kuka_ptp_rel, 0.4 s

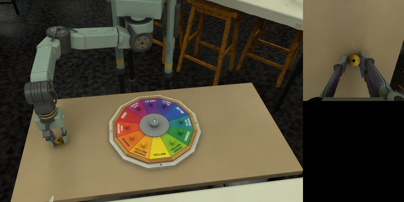R joints 65 101 -85 83 -80 96 2, 758 -218 22, 0 0 -100, 30 -95 0, 32. Torso joints 588. Base. Camera 1287 205 830, -69 -9 -72, -14 99 0

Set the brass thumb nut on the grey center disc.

PTP_REL {A1 -0.12, A2 0.76, A3 0.60, A4 -0.34, A5 0.66, A6 0.74, A7 0.01}
GRIP(21.7)
